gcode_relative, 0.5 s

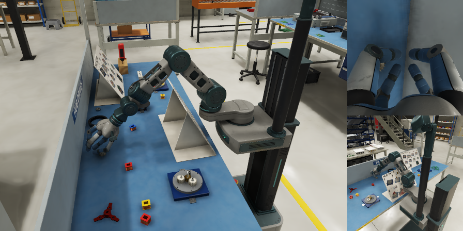R 808 78 916, 70 7 -71, 57 -65 50, 27, tips 0 -23 157, 23 0 158, 0 23 157, -23 0 158. Base. Camera 637 1058 1656, -18 -83 -53, -98 21 0

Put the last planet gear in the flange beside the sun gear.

G91 G1 X-4.5 Y-2.5 Z-20.7 A0.0 B0.7 C-0.5 S26.6
